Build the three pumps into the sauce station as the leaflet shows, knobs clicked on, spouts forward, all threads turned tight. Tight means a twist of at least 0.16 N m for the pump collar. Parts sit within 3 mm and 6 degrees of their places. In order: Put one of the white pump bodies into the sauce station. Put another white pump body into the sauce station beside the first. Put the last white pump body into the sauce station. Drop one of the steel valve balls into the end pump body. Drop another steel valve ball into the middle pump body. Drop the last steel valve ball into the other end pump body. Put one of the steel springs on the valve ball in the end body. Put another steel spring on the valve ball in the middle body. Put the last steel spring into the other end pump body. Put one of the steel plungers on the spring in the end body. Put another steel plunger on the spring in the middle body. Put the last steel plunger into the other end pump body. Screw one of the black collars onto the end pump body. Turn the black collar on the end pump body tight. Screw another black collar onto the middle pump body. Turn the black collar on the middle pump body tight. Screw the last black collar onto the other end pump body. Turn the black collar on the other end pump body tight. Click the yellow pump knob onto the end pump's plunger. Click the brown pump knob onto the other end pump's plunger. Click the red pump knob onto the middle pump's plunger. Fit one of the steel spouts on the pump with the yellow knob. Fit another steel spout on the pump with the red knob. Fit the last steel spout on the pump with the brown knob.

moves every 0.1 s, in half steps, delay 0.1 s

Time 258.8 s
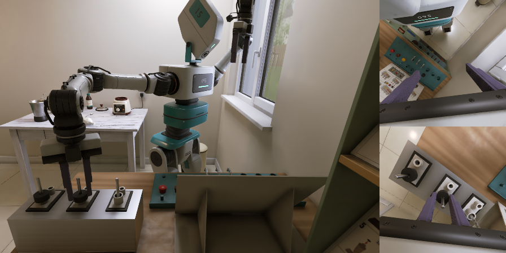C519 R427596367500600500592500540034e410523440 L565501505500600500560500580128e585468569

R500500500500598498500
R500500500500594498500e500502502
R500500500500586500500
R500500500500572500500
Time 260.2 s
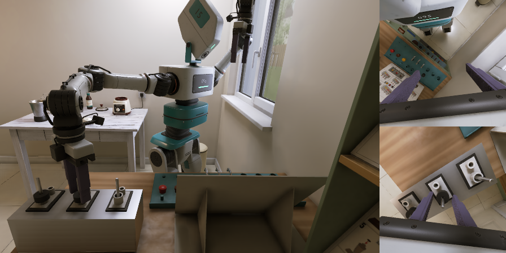C519 R427596367500600500579500439053e410522440 L565501505500600500560500580128e584469569

hold
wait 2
R500480500
R500458500
R500430500
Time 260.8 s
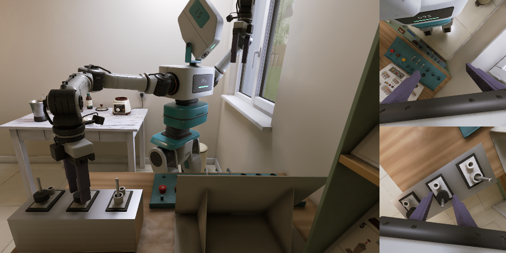C519 R427595367500600500579500439053e410522440 L565501505500600500560500580128e584469569

R507414504500498500500
R537428515500488500500
R571454528500478500500e501504496
R594480535500472500500e501510496
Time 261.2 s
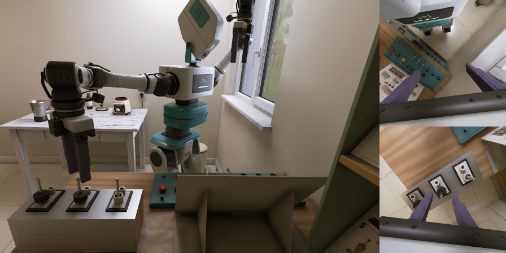C519 R430579369500600500581500441053e410521440 L565501506500600500560500580128e584469569

R602498539500470500500
R601514541502470500500
R602522539502470499500
R602532539502472499500
